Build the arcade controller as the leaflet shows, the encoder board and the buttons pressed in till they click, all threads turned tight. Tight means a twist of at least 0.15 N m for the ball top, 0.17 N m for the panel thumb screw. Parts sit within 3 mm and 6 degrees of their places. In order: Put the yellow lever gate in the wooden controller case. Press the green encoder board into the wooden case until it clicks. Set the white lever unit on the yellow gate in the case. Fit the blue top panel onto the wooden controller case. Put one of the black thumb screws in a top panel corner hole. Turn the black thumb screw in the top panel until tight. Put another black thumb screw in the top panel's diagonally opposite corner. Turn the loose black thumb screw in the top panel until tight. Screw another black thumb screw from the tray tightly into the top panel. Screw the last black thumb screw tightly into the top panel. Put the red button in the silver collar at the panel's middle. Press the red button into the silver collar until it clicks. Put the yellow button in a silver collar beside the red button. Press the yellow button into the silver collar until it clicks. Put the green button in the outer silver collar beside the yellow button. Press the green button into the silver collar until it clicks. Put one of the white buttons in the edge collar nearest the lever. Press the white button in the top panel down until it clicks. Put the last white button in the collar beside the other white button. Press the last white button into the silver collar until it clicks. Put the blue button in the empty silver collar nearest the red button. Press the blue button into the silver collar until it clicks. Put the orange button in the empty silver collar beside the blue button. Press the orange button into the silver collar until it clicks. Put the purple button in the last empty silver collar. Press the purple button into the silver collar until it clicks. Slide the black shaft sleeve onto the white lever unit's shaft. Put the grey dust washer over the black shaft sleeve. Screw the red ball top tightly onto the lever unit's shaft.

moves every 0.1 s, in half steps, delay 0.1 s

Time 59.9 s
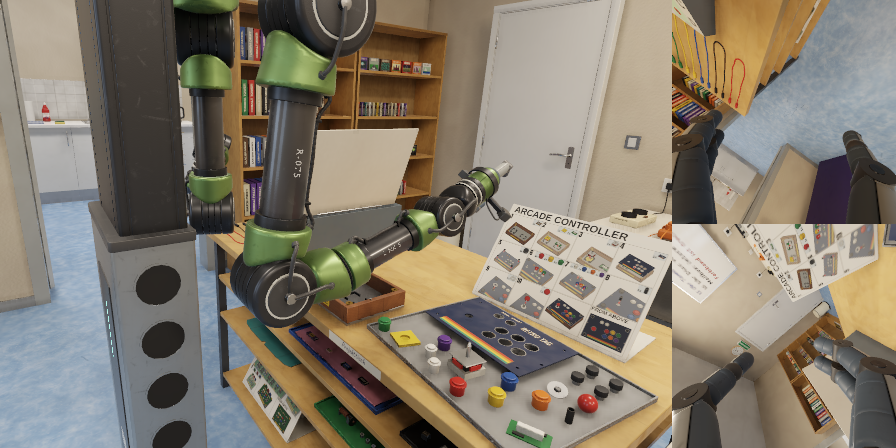C517 R594551484552520583443581515066t500458645i512541646m488541646e486569392 L400593581483583552451539422126t500575645i512426647m488426647e436570487

R511630457439516537500
R499628450438512539500
R488624440438510539500
R480620435438508539500
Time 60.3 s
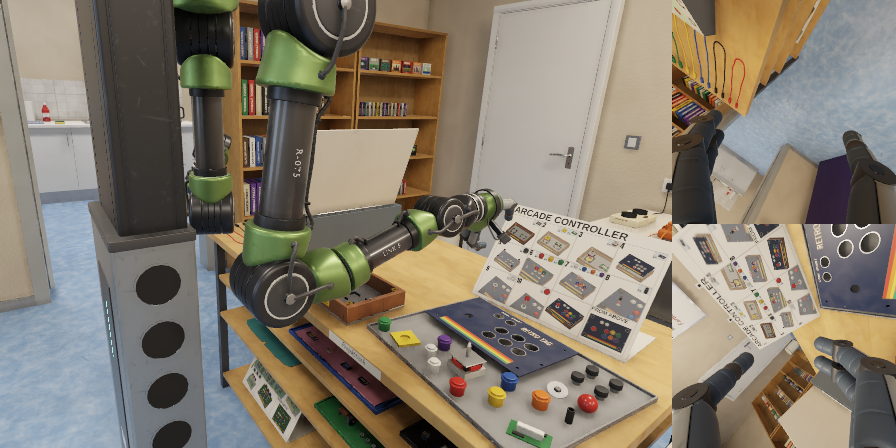C517 R596573477550557565428569495066t500458645i512541646m488541646e485569392 L400593581483583552451539422126t500575645i512426647m488426647e436570487

R468614428439508540500
R459606422438506541500
R449598416440504542500
R440588412441502545500
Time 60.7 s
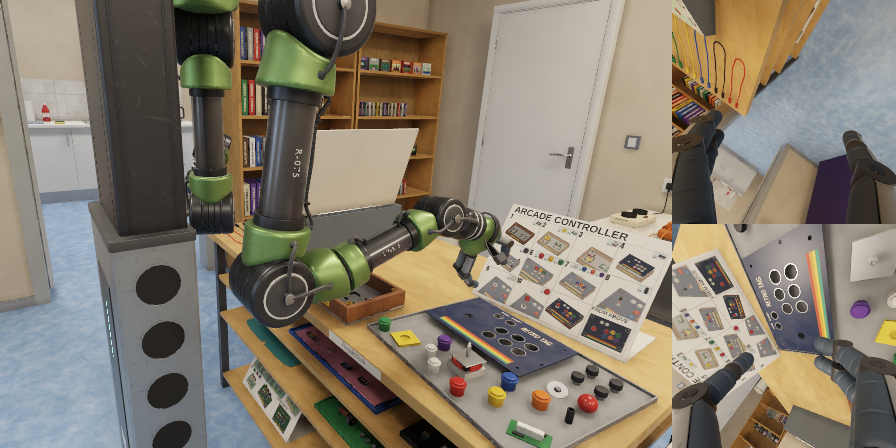C517 R591593465537585539415547478066t500458645i512541646m488541646e485569392 L400593581483583552451539422126t500575645i512426647m488426647e436570487

R429578410446504548500
R421568412449506551500
R425550424459508545500
R438534442471508538500
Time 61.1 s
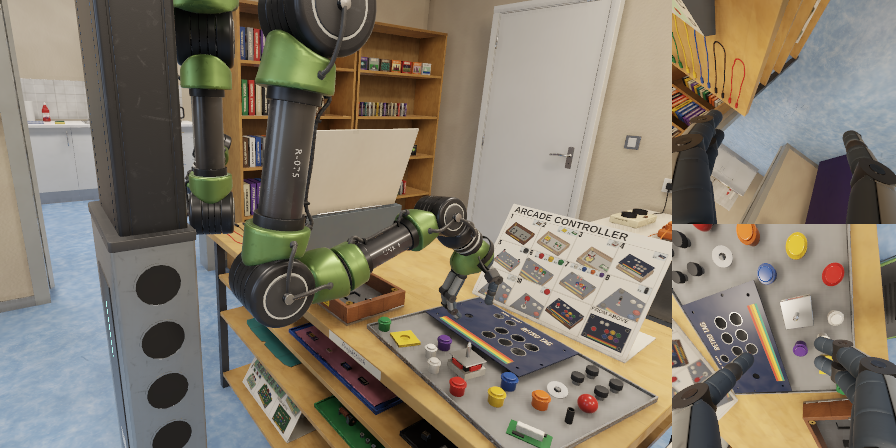C517 R579606450513599511406515470066t500458645i512541646m488541646e485569392 L400593581483583552451539422126t500575645i512426647m488426647e436570487

R459518464482506524500
hold
R493502493
hold
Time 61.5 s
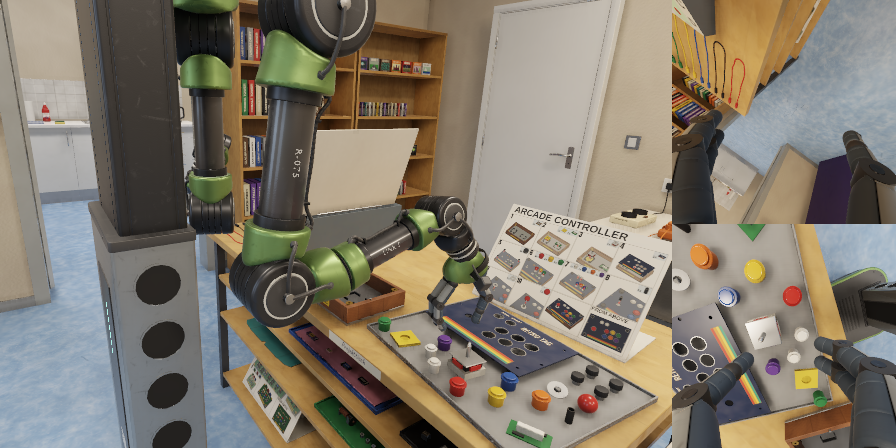C517 R572609444499600500404499473066t500458645i512541646m488541646e485569392 L399593581483583552451539422126t500575645i512426647m488426647e436570487

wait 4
L498498496
hold
hold
hold
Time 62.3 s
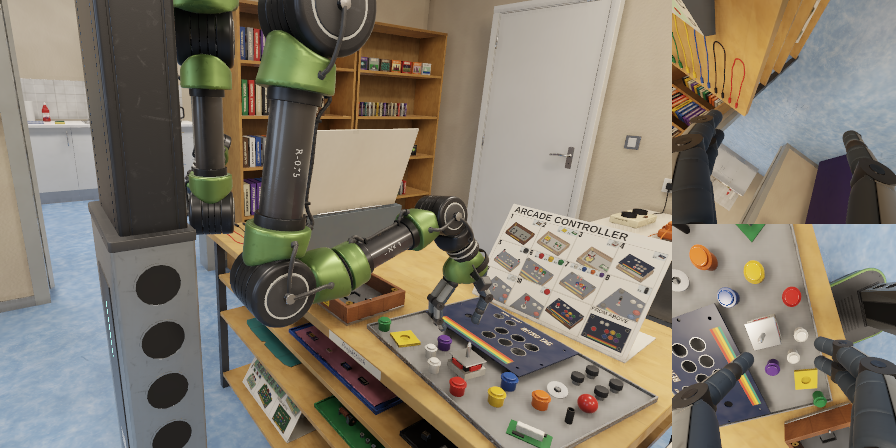C517 R573609444499600500404499473066t500458645i512541646m488541646e486569392 L399593580483583552451539422126t500575645i512426647m488426647e437570487

B500501500
B500508500
B500521500
B500536500
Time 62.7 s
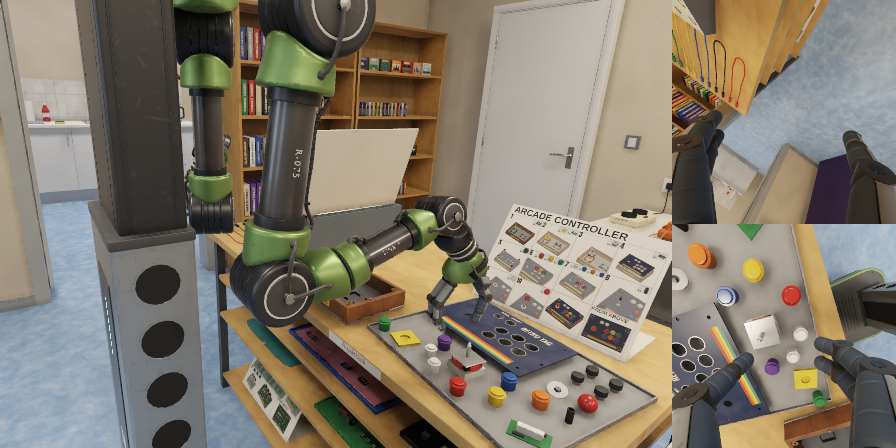C517 R572610445499600500404499473066t500458645i512541646m488541646e485569393 L399592581483583553451539422126t500575645i512426647m488426647e436570487

B500548500
B500555500
B499557500
B499552500
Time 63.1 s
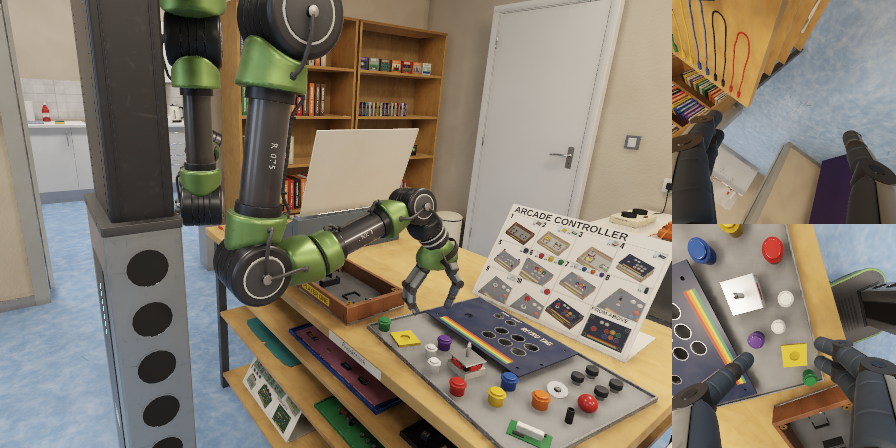C517 R560609462499600500404499473066t500458645i512541646m488541646e475569407 L387593599483583552451539422126t500575645i512426647m488426647e426570502

B500543500
B500530500
B500515500
hold
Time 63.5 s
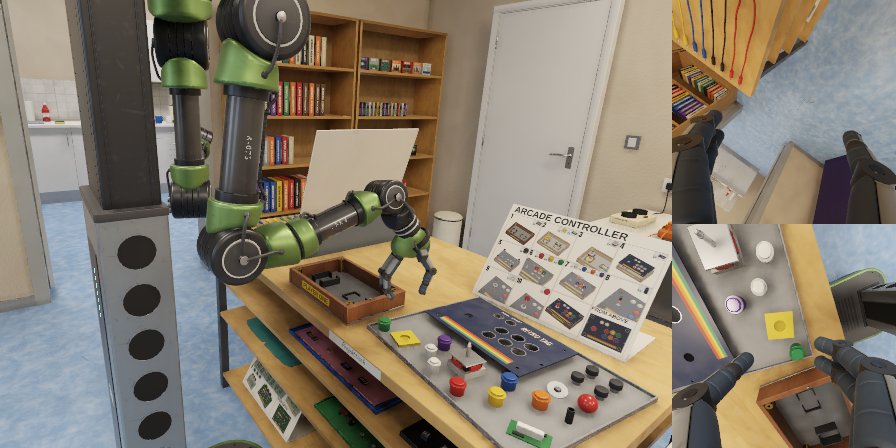C517 R550609476499600500404499473066t500458645i512541646m488541646e464569423 L377593612483584552451539422126t500575645i512426647m488426647e415570517

hold
hold
hold
hold
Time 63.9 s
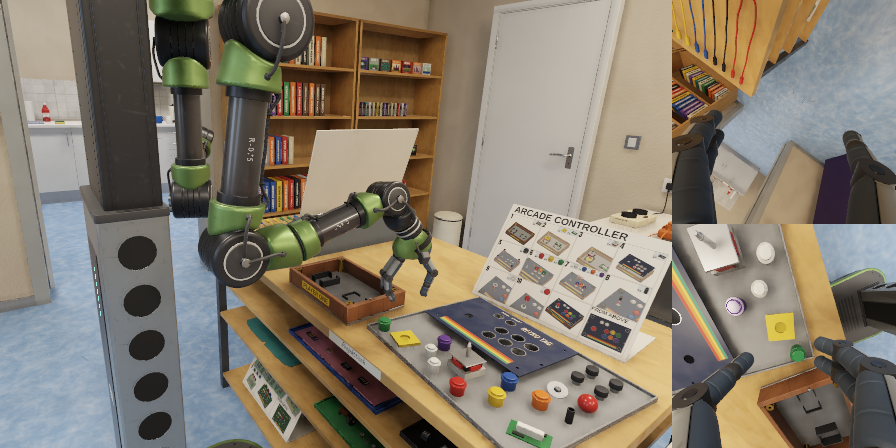C517 R551610474499600500404499473066t500458645i512541646m488541646e464569423 L378592611483583553451539422126t500575645i512426647m488426647e415570517

hold
hold
hold
hold
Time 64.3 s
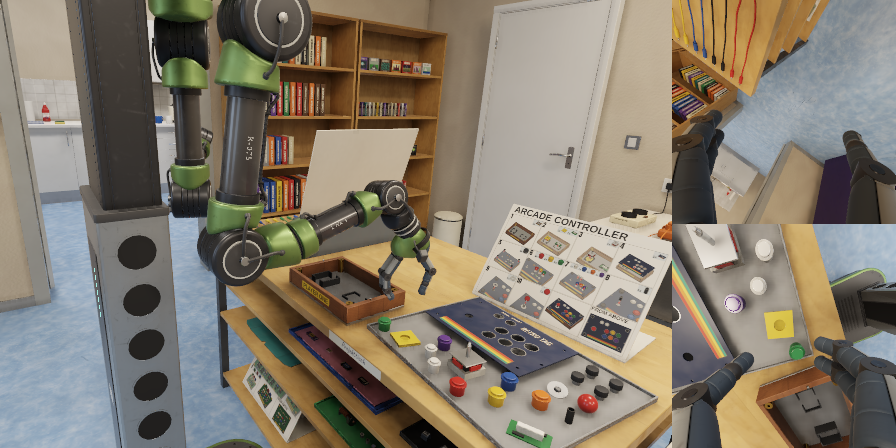C517 R550609475499600500404499473066t500458645i512541646m488541646e464569423 L377593612483583552451539422126t500575645i512426647m488426647e415570518

R500516496
R499534497
R499556497
R499566497
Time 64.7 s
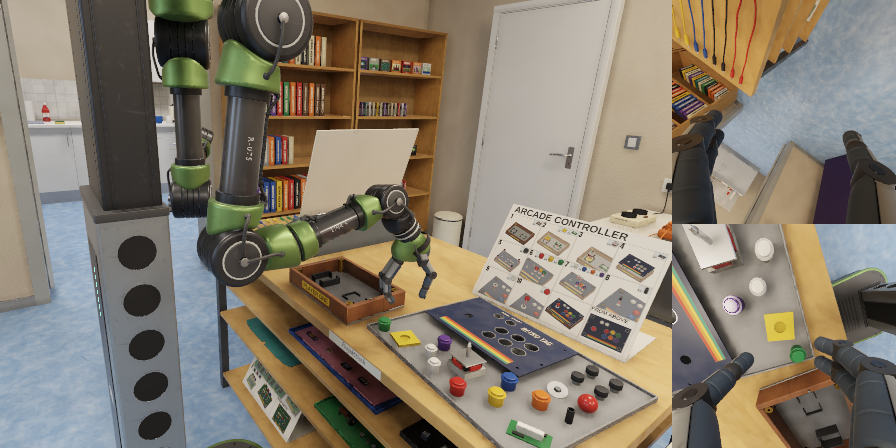C517 R551612475499600500404499473066t500458645i512541646m488541646e463569423 L377593611483583553451539422126t500575645i512426647m488426647e415570518

R500564496500498500500
R500552496
R499532497
R499516497500500500500
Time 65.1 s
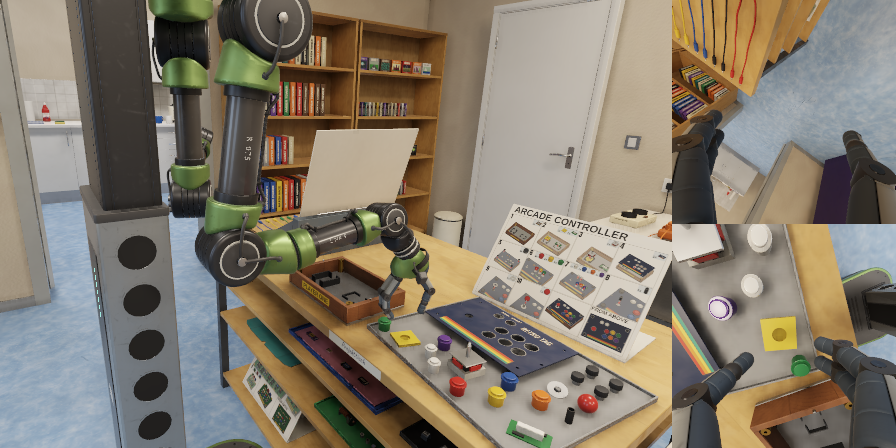C517 R551622475499600500404499472066t500458645i512541646m488541646e463569423 L377593611483583552451539422126t500575645i512426647m488426647e415570518

hold
hold
hold
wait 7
R504522498
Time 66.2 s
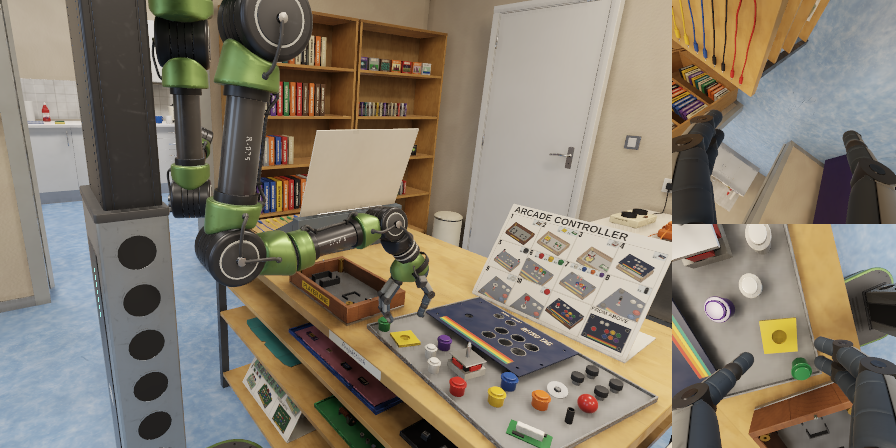C517 R551624475499600500404499472066t500458645i512541646m488541646e462569423 L377593611483583552451539422126t500575645i512426647m488426647e415570518

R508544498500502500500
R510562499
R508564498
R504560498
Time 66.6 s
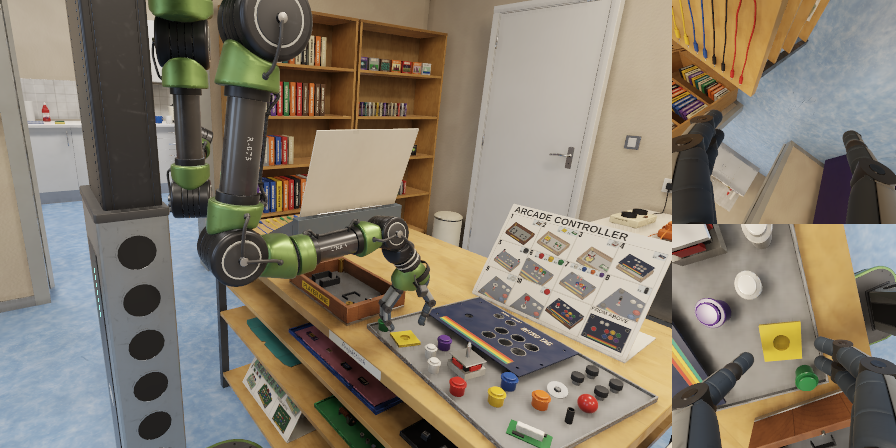C517 R552630475498600499404498473066t500458645i512541646m488541646e463569423 L377593611483583552451539422126t500575645i512426647m488426647e415570518

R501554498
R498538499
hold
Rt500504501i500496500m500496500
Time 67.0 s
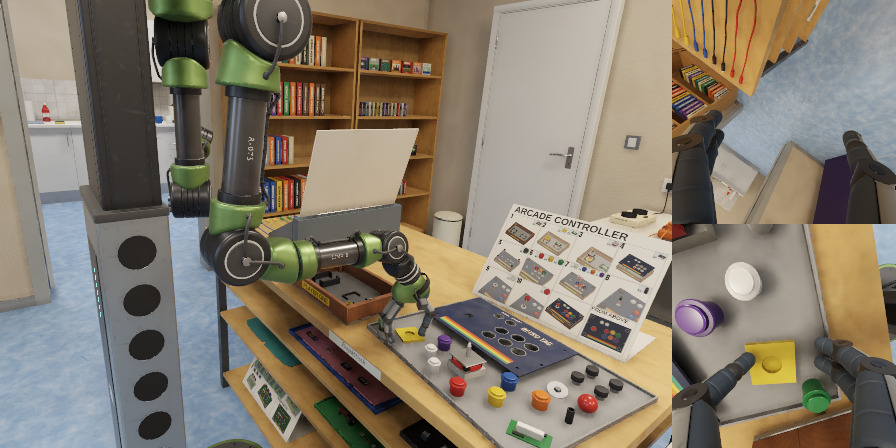C517 R553637475500600500404500473064t500460644i512541646m488541646e464569424 L377593611483583553451539422126t500575645i512426647m488426647e415570518

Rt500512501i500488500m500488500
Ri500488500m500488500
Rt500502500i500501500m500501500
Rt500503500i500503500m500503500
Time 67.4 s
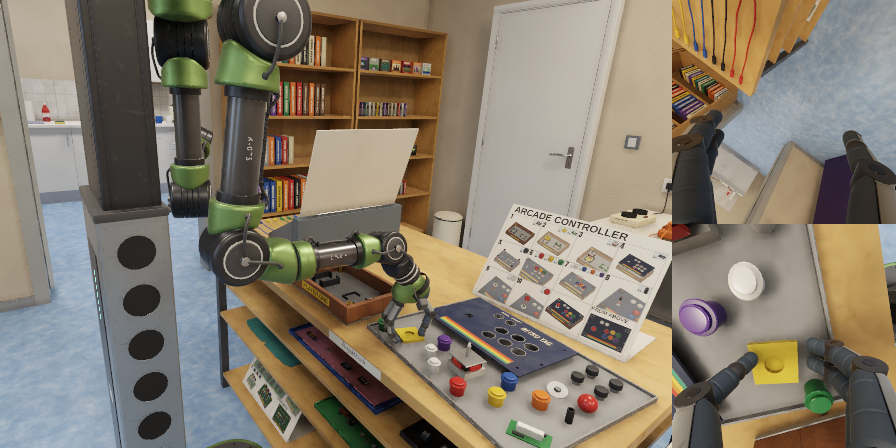C517 R554637475502600500404502473051t500463645i512531647m488531647e464569424 L377593611483583552451539422126t500575645i512426647m488426647e415570518

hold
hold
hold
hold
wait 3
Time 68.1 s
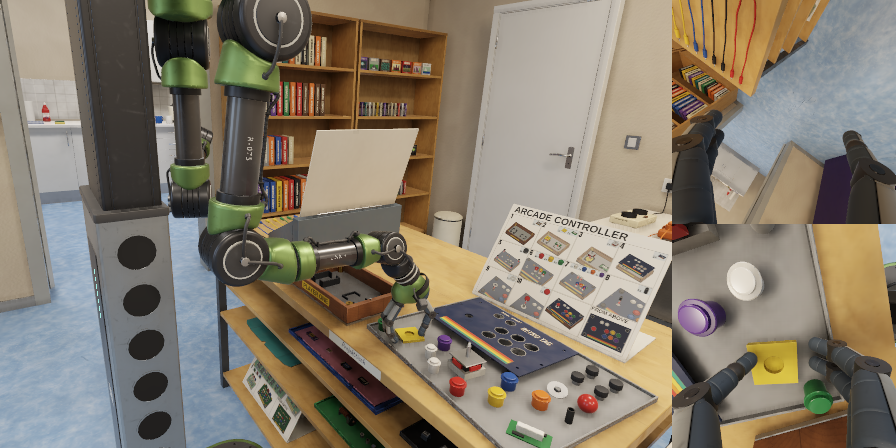C517 R554637475502600500404502473056t500462645i512535646m488535646e464569424 L377593611483583553451539422126t500575645i512426647m488426647e415570518

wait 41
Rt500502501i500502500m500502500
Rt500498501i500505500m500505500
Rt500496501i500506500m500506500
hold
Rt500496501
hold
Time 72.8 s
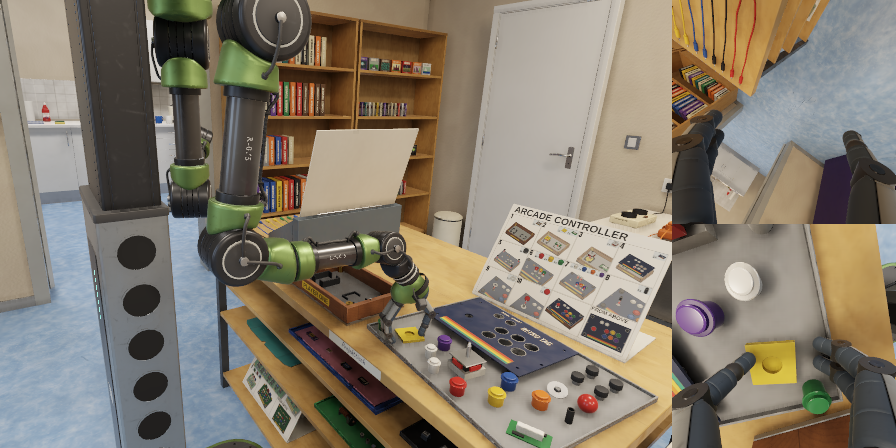C517 R553637475502600500404502473063t500460645i512540646m488540646e464569424 L377593611483583553451539422126t500575645i512426647m488426647e415570518

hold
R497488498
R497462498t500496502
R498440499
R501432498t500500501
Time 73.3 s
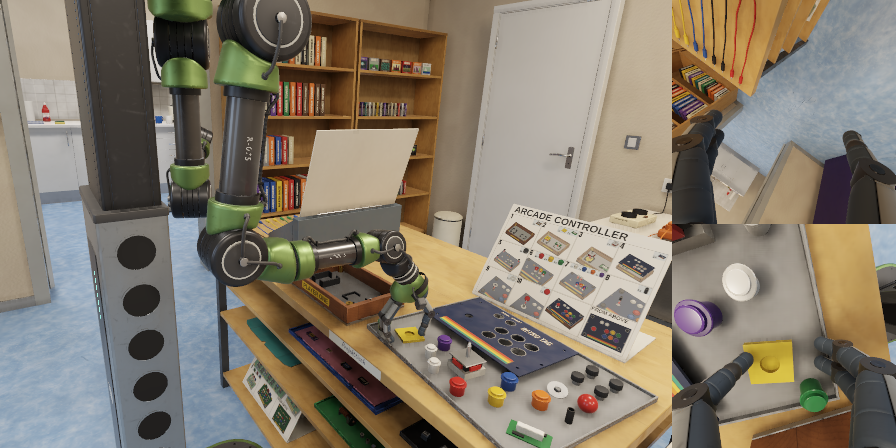C517 R552636474500600500404500473067t500457646i512541646m488541646e464569424 L377593611483583552451539422126t500575645i512426647m488426647e415570518

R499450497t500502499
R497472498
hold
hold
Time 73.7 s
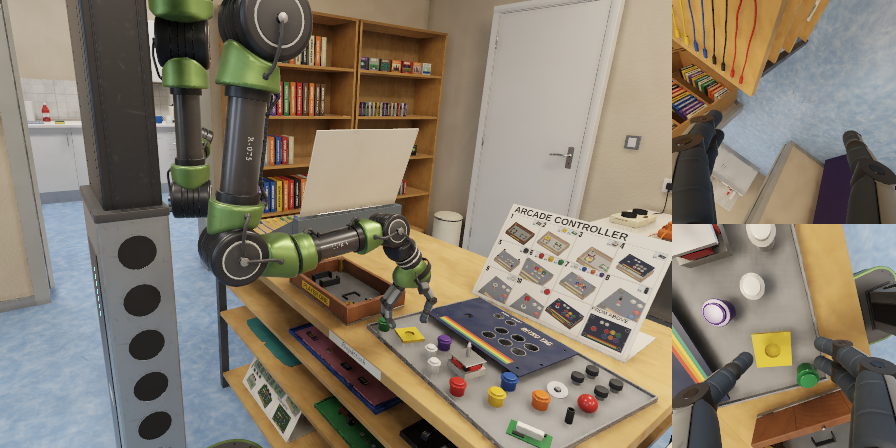C517 R553627474499600500404499473066t500457646i512541646m488541646e463569424 L377593611483583552451539422126t500575645i512426647m488426647e415570518

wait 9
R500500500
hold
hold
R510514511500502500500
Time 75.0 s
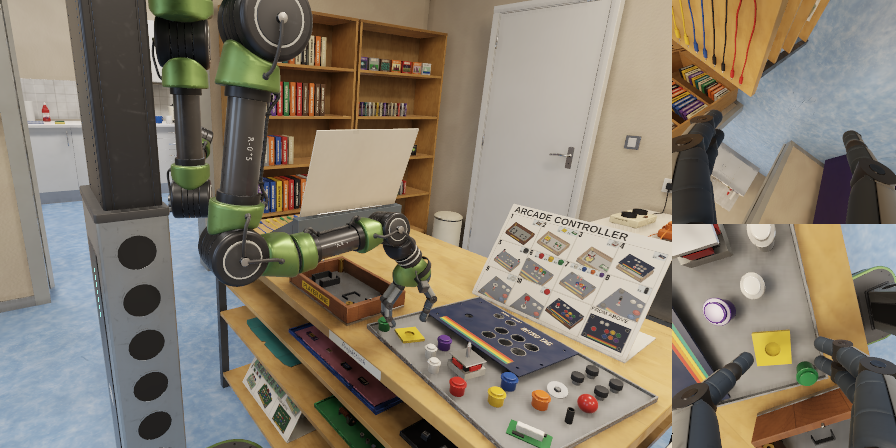C517 R553627475499600500404499473066t500458645i512541646m488541646e464569424 L377593611483583552451539422126t500575645i512426647m488426647e415570518

R518530523
R521544527500504500500
R517552522
R510552511
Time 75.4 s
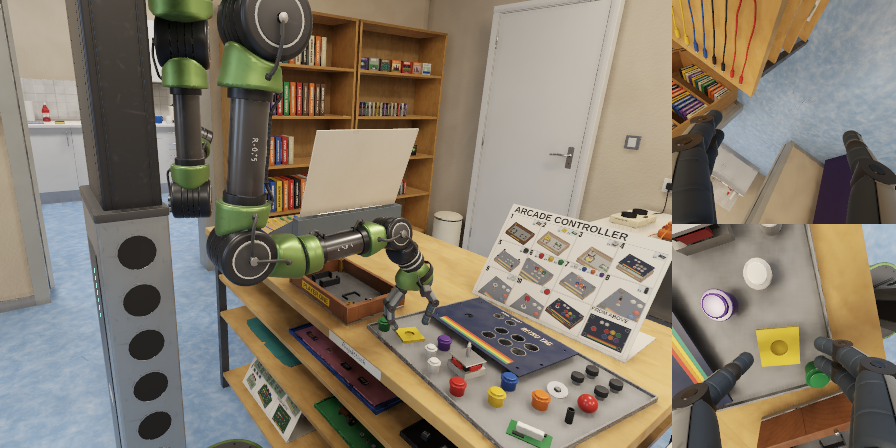C517 R555631478499600499403498474066t500458645i512541646m488541646e467570426 L377593611483583552451539422126t500575645i512426647m488426647e415570518

R504548505
R500532500
R498518499
hold
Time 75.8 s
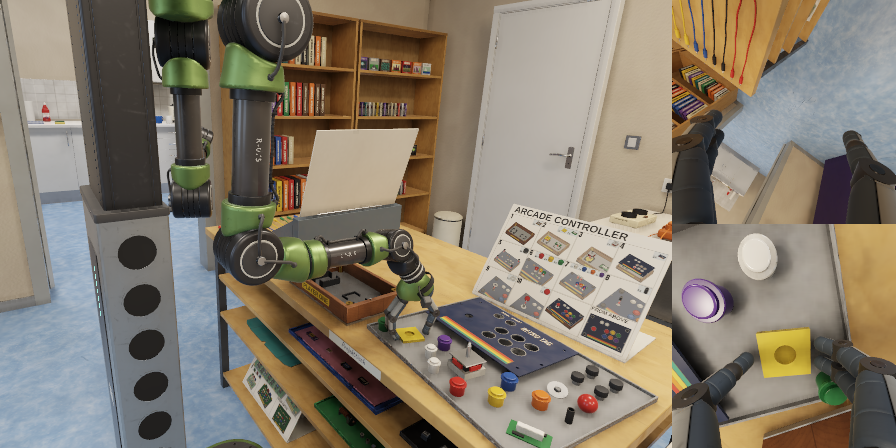C517 R556638479499600499403499475065t500458645i512541646m488541646e469570427 L377593611483583552451539422126t500575645i512426647m488426647e415570518

Rt500505500i500496500m500496500
Rt500512500i500488500m500488500
hold
Rt500501500i500499500m500499500
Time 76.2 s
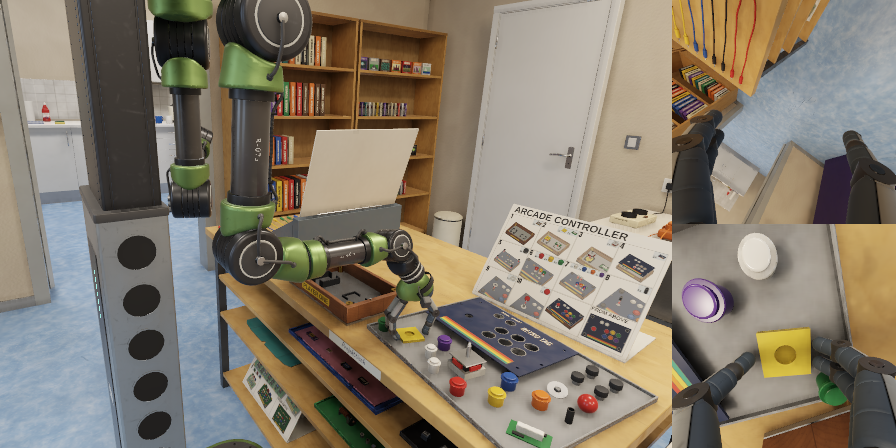C517 R556638479499600500403499475058t500461645i512537647m488537647e469570427 L377593611483583553451539422126t500575645i512426647m488426647e415570518

Rt500505500i500497500m500498500
Rt500506499i500497499m500497499
Ri500496500
hold
Rt500506500m500497500
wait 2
R496500495
R496490495
R496478495
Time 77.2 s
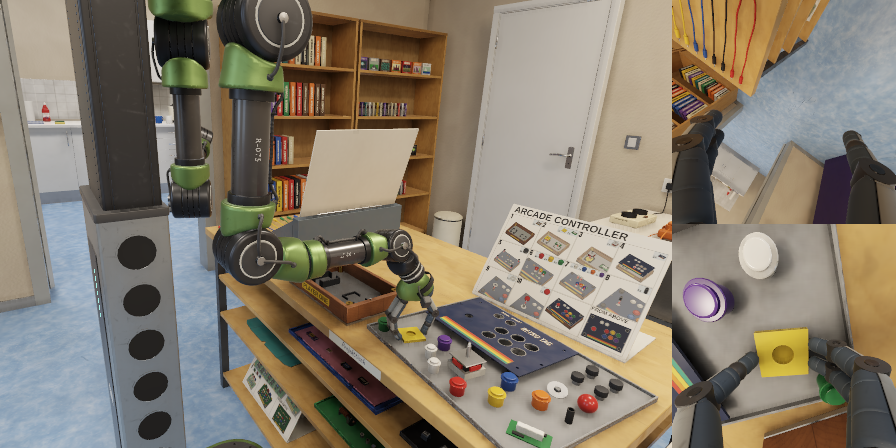C517 R556638479499600500403499475053t500464645i512534646m488534646e469570427 L377593611483583552451539422126t500575645i512426647m488426647e415570518

R496464500t500506499i500496499m500496499
R488440511500498500500i500495499
R476420527500496500500
R457412553500490500500
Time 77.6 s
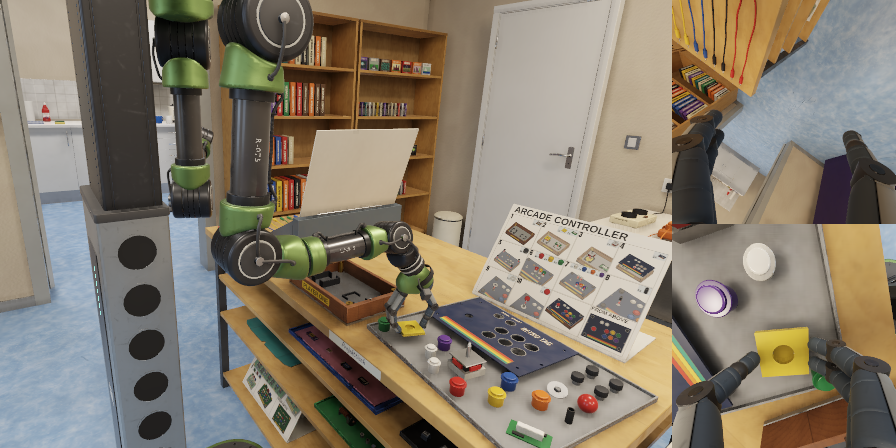C517 R555632480499600499403499474052t500465645i512534646m488534646e469570426 L377593611483583552451539422126t500575645i512426647m488426647e415570518

R439418577500488500500
R426430595502484501500
R419440602502484501500
R415452607502484501500
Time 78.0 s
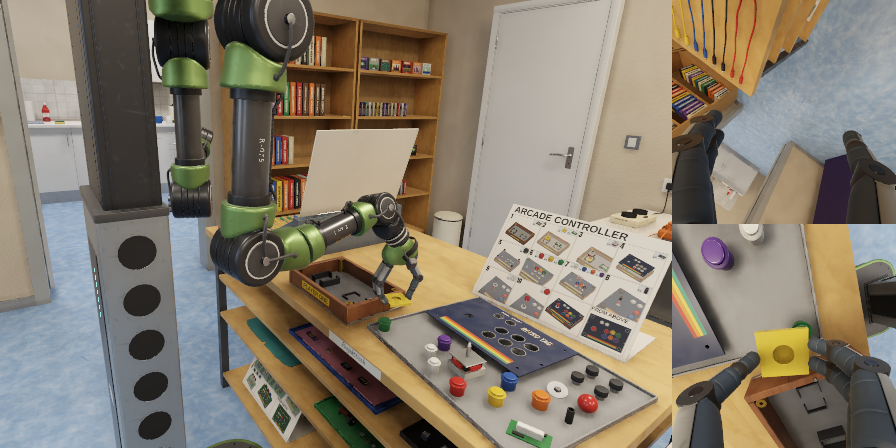C517 R546619492499600499405499468051t500465645i512534646m488534646e470570425 L377593611483583552451539422126t500575645i512426647m488426647e415570518

R413464611502484501500
R409474613502484501500
R408482615502484501500
R408490615500484500500
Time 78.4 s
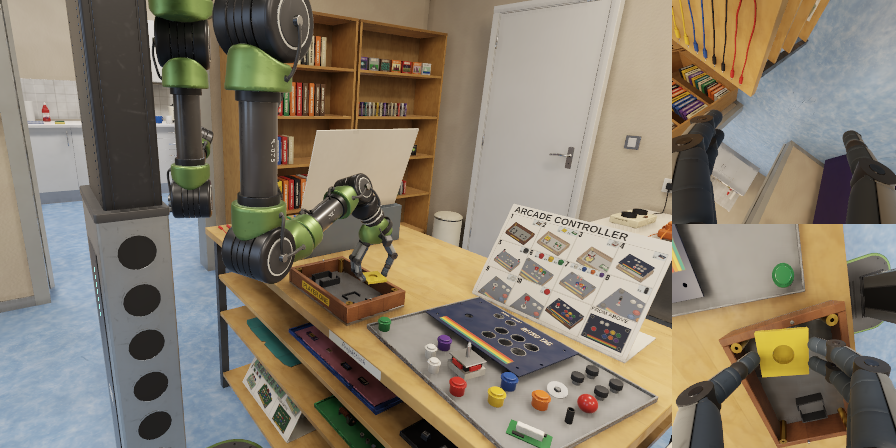C517 R534613508500600500408499460051t500465645i512534646m488534646e474570428 L377593611483583552451539422126t500575645i512426647m488426647e415570518

R409500613500484500500
R409512613502484501500
R411522611502484501500
R414536609502484501500
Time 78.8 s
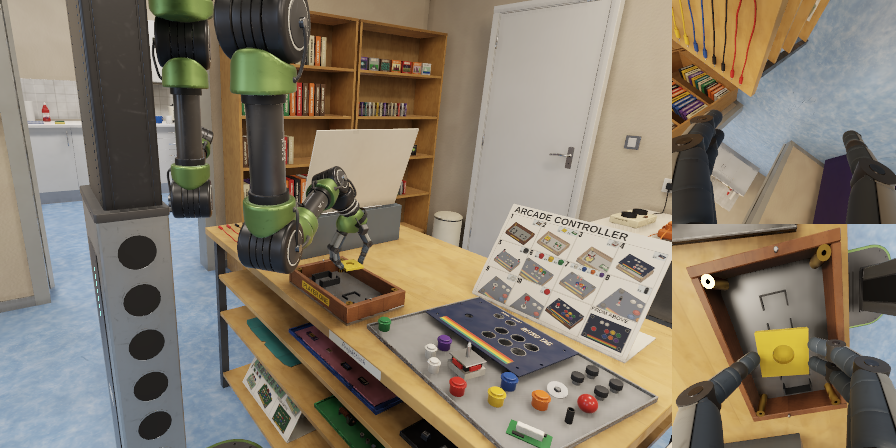C517 R518613529500600499413500451051t500465645i512534646m488534646e478570437 L377593612483583552451539422126t500575645i512426647m488426647e415570518

R419544602502484501500
R432546585502486501500
R448538564502488501500
R468524536
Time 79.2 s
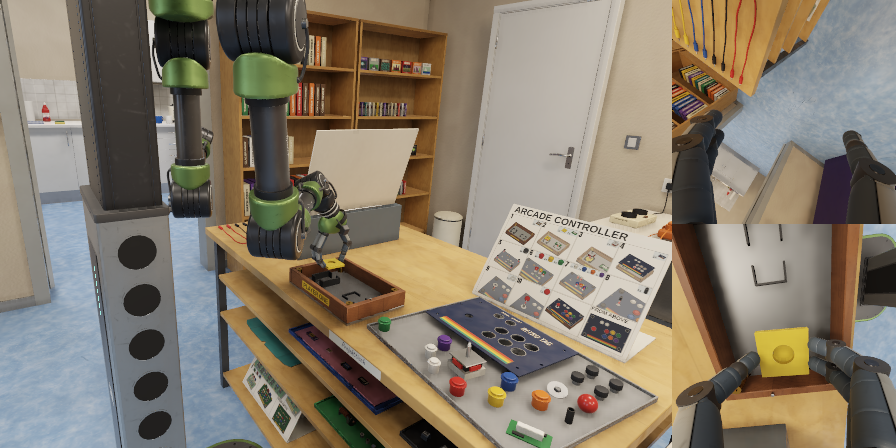C517 R505620545500600499417500444051t500465645i512534646m488534646e479569449 L377593612483583552451539422126t500575645i512426647m488426647e415570518

R483512515
hold
hold
hold
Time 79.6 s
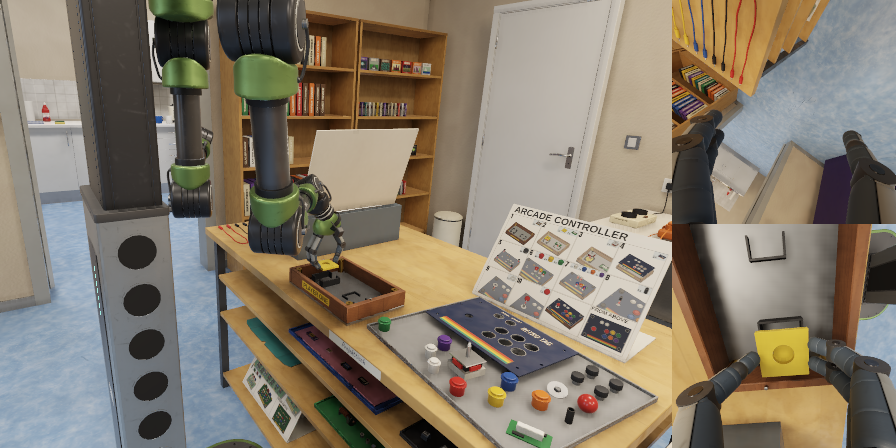C517 R502623549500600500418500442051t500465645i512534646m488534646e479568453 L377593612483583552451539422126t500575645i512426647m488426647e415570518

hold
R501498498
hold
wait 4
R500502500492500505500
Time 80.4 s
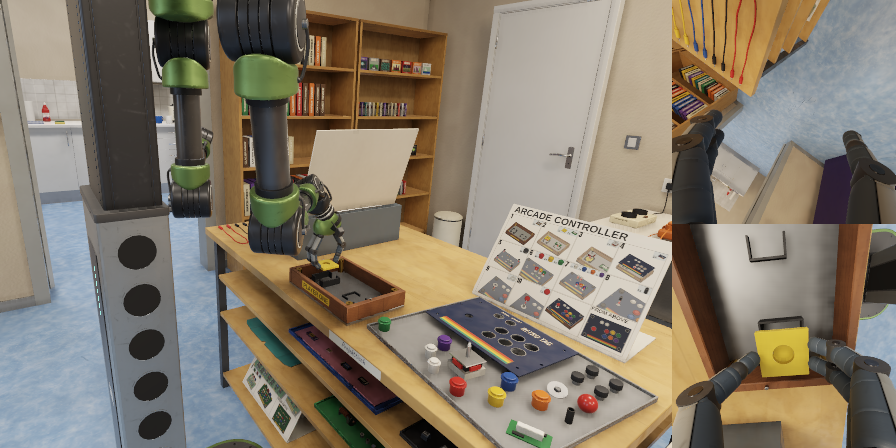C517 R502623549500600500418500442051t500465645i512534646m488534646e479568453 L377593612483583552451539422126t500575645i512426647m488426647e415570518

R502504501483498513500
R504508505471498520500
R506510506465496525500
R506516506466496524500
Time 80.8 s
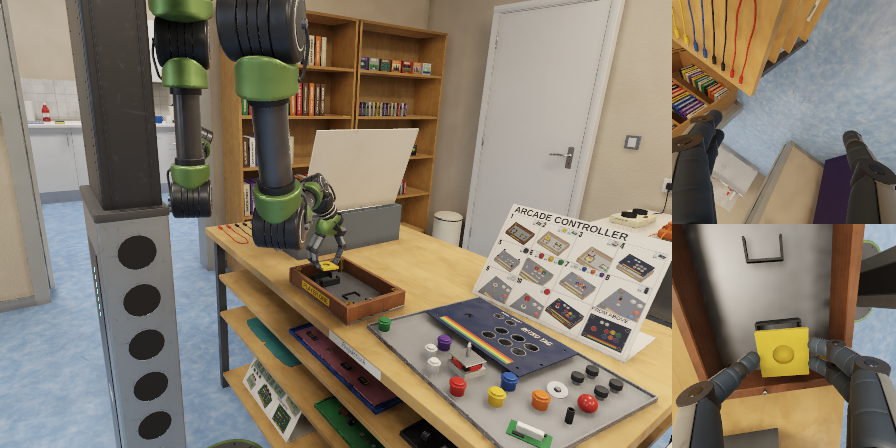C517 R502624549493599490419488442051t500465645i512534646m488534646e480567458 L377593612483583552451539422126t500575645i512426647m488426647e415570518

R507522504470496521500
R503524502481498514500
R501522498
R498516499
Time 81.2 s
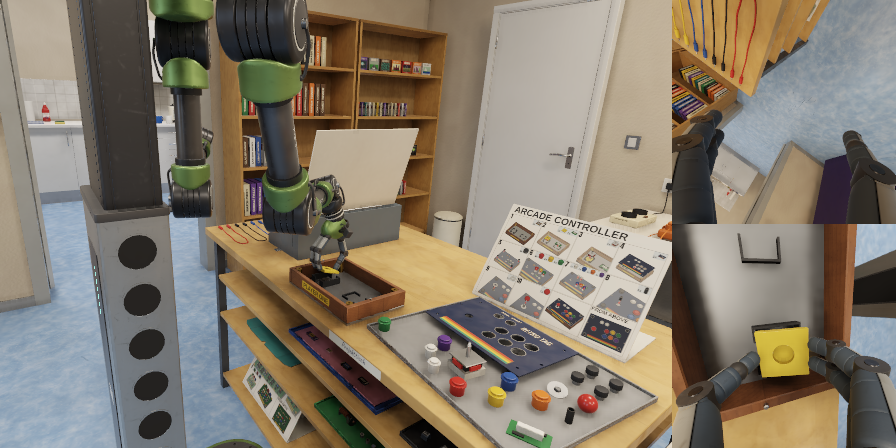C517 R503627550482595474423470444051t500465645i512534646m488534646e483562469 L377593612483583552451539422126t500575645i512426647m488426647e415570518

hold
R497502501
hold
R498500499505502503500
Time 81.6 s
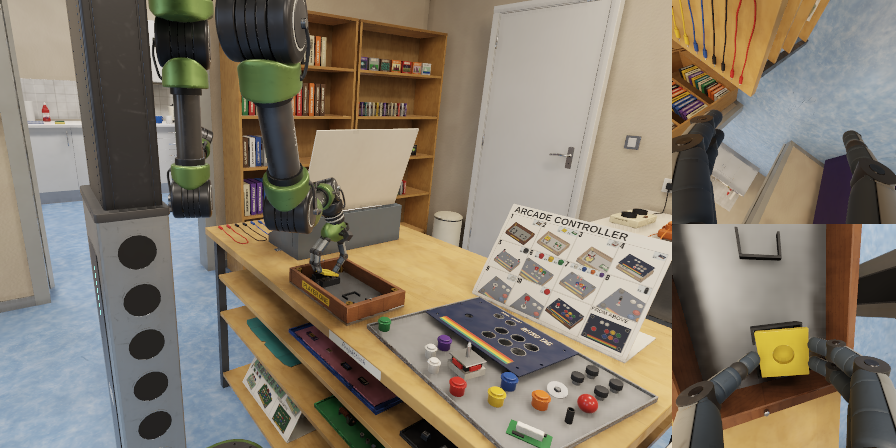C517 R503629550482595474423469444051t500465645i512534646m488534646e484562470 L377593611483583552451539422126t500575645i512426647m488426647e415570518

R499502497510504506500
R502504494514506509500
R502506494512504507500
R502510494508504505500
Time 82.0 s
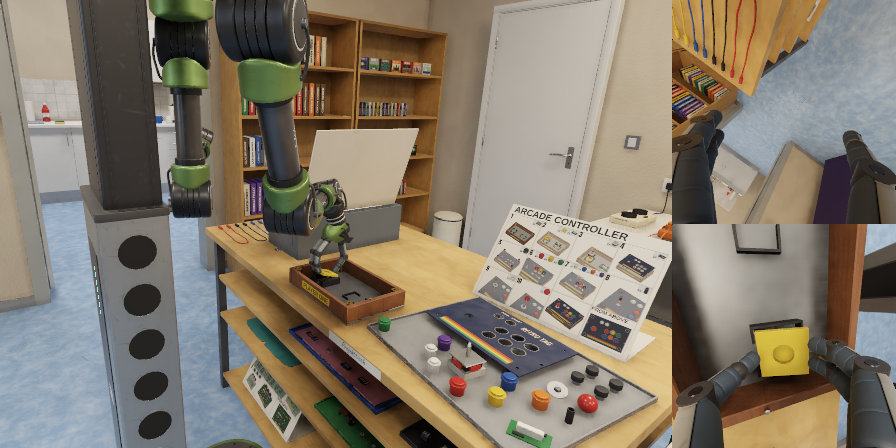C517 R503630550478595479422470445052t500465645i512534646m488534646e484563469 L377593612483583552451539422126t500575645i512426647m488426647e415570518

R502512497
R502514497
R501514498
R501512498
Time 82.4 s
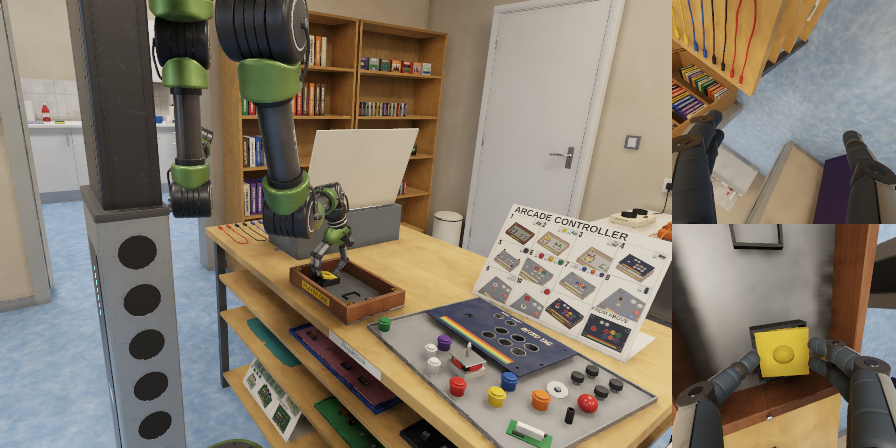C517 R503632550476595481422470445051t500465645i512534646m488534646e484563467 L377593612483583552451539422126t500575645i512426647m488426647e415570518

R501510498
hold
hold
hold
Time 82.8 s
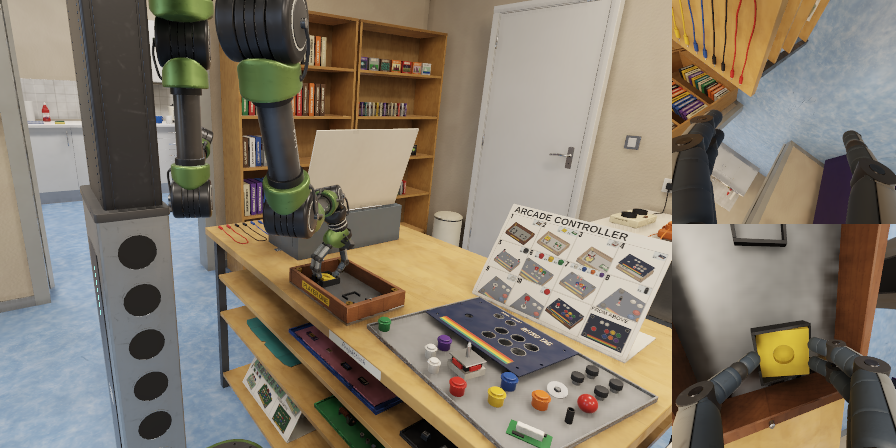C517 R503633550476595481422470445051t500465645i512534646m488534646e484563467 L377593612483583552451539422126t500575645i512426647m488426647e415570518

Rt500504499i500496499m500497500
Rt500501500i500499500m500499500
Rt500499500i500501500m500501500
Rt500498500i500502500m500502500
Rt500496500i500503500m500503500
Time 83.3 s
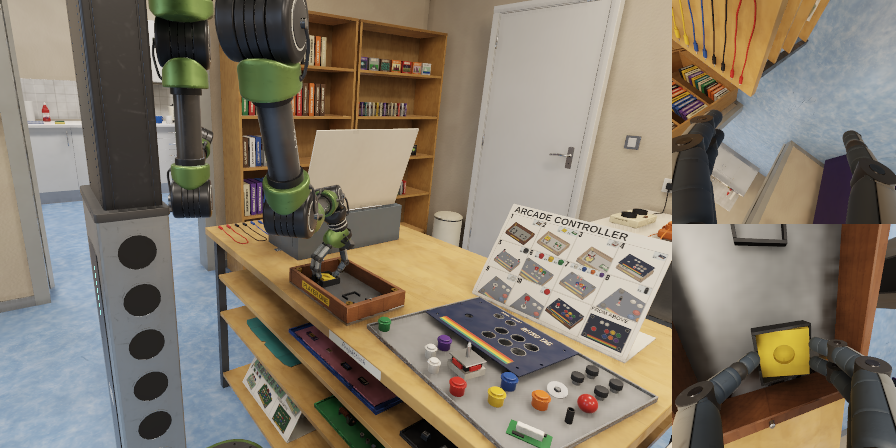C517 R503633550476595482422470445053t500465645i512535647m488535646e484563467 L377593612483583552451539422126t500575645i512426647m488426647e415570518

Rt500496500i500503500m500503500
Rt500496500
Rt500496500
Rt500496501
Rt500496501
R501496498t500496501
R503480499t500495500
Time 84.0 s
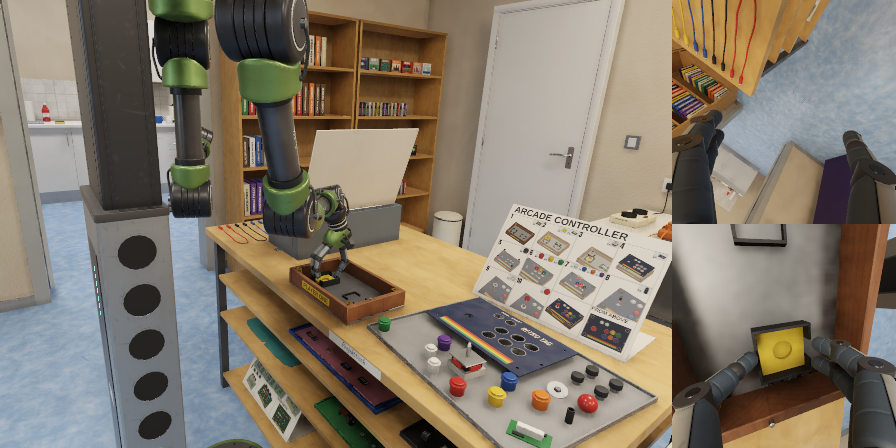C517 R503633550476595482422470445059t500462645i512538646m488538646e484563467 L377593612483583552451539422126t500575645i512426647m488426647e415570518

R504460500502500497500
R502446501510500488500t500499500
R498446496517498477500t500501500
R493450493523498472500t500502500
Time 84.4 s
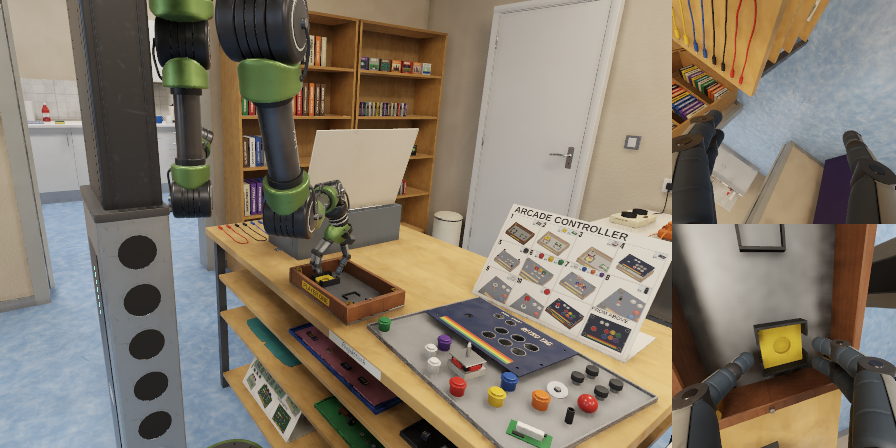C517 R504629551478596483422472444063t500458645i512538646m488538646e484564466 L377593612483583552451539422126t500575645i512426647m488426647e415570518

R492454490525500468500
R494460491522500473500
R494470494517500477500
R497482498510500488500
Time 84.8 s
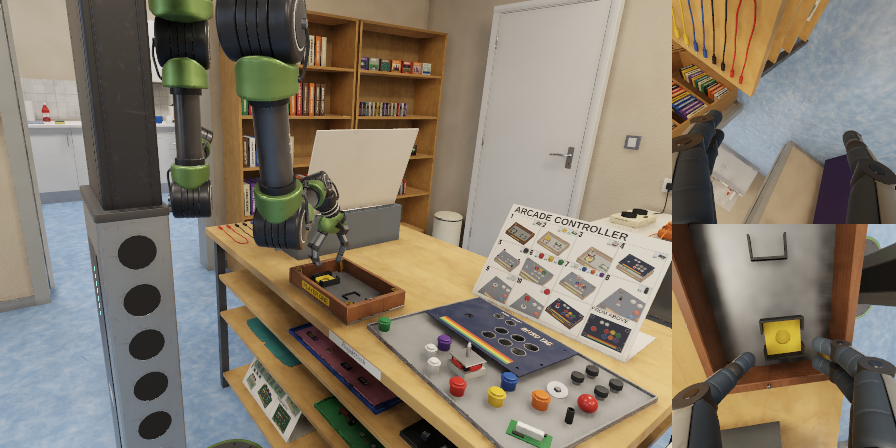C517 R503621550494600495419493442062t500459645i512538646m488538646e480567457 L377593611483583552451539422126t500575645i512426647m488426647e415570518

hold
R499496497
hold
hold
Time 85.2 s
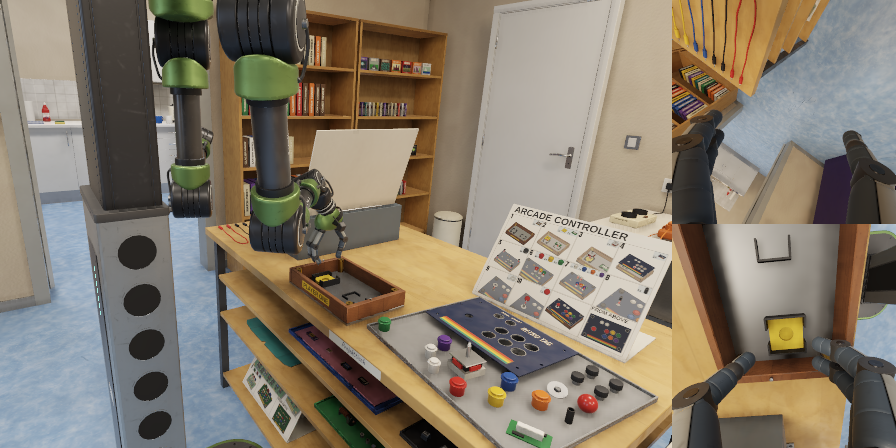C517 R503619550500600500419500442062t500459645i512538646m488538646e479568454 L377593612483583552451539422126t500575645i512426647m488426647e415570518

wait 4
R508496484501508498500t500508500i500492500m500492500
R519492467501518498500t500512500i500488500m500488500
R534490443500530500500t500512500i500488500m500488500
R545488425500538500500t500512500i500488500m500488500
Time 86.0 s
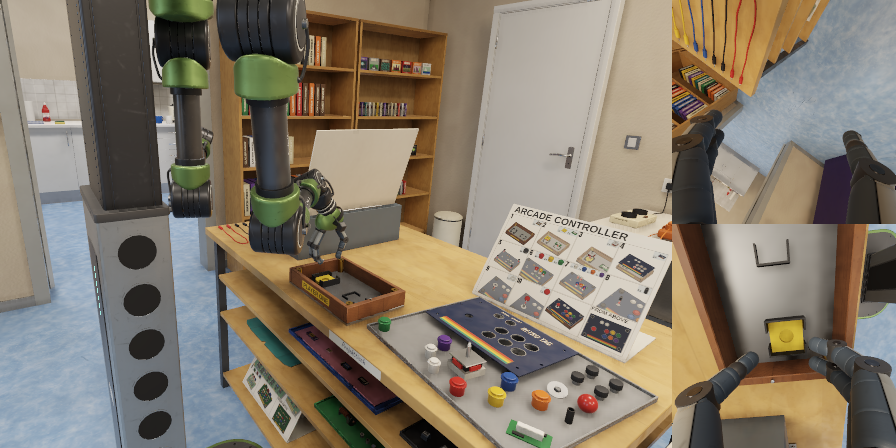C517 R504619548500600500417500444049t500466645i512532647m488532646e479568453 L377593612483583552451539422126t500575645i512426647m488426647e415570518

R553488413500546500500t500503500i500498500m500498500
R556488408500548500500t500511497i500492498m500492498
R557488406500550500500t500502500i500499500m500499500
R557488406498550499500t500509497i500492498m500493498
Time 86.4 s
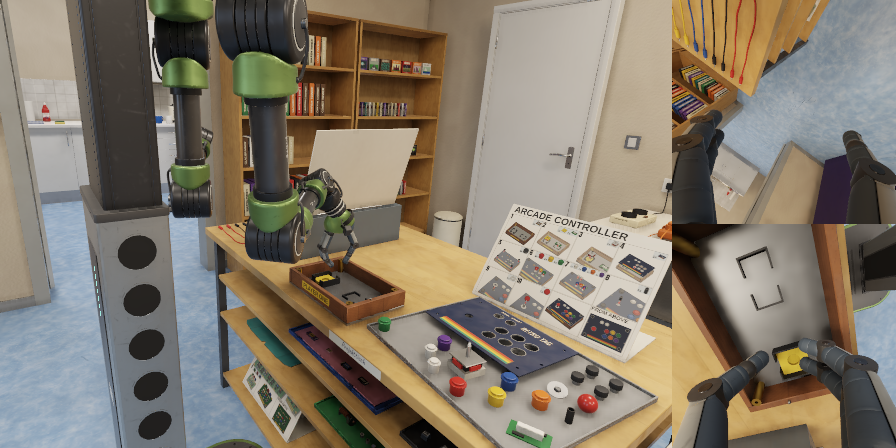C517 R512617536500600500406500465030t500476645i512523646m488523646e479569445 L377593612483583552451539422126t500575645i512426647m488426647e415570518

R558490404498550499500t500499501i500499501m500499501
R557490406498550499500t500505499i500496499m500497499
R558492404498550499500t500512496i500491497m500491497
R557494406498550499500t500500501i500499500m500499500
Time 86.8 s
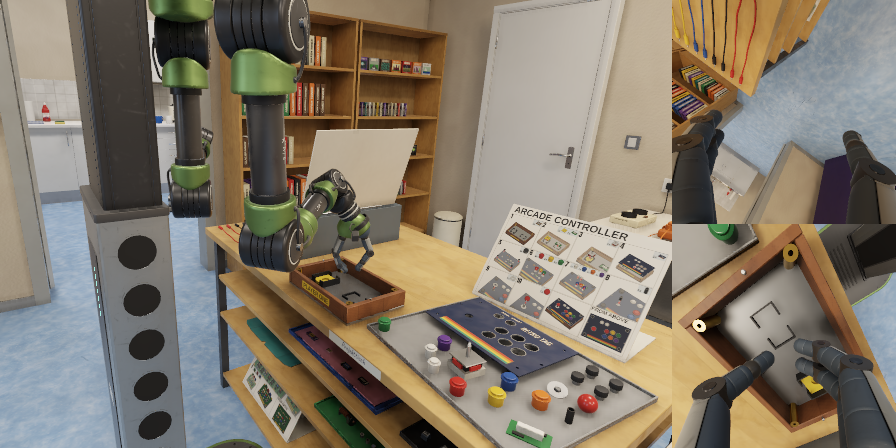C517 R522615521500600500400500492021t500481644i512519646m488519646e478570438 L377593612483583552451539422126t500575645i512426647m488426647e415570518

R557496406498550499500t500494503i500504502m500503502
R555500405500550500500
R557500406500550500500
R558502404498550499500t500498500
